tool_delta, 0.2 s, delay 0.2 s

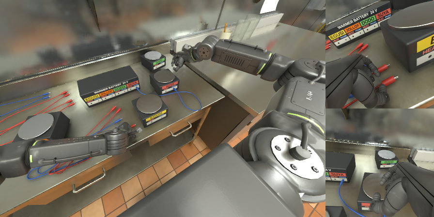R 51 344 542, -54 84 -8, -18 -2 98, 10, tips 15 23 90, 14 55 92, 5 36 62, -8 34 55, -18 33 50. L -151 537 276, 29 94 19, 55 0 -83, 9, tips 14 -24 91, 15 -55 92, 5 -36 62, -8 -34 56, -18 -33 50. Base. Head -30 51. Camera 554, 0 78 62, 100 0 0

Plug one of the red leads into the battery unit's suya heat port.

R500500500500500500501t500500500i500500500m500500500r500500499l500500500 L497501521500500500501t500500500i500500500m500500500r500500500l500500500 B500500500
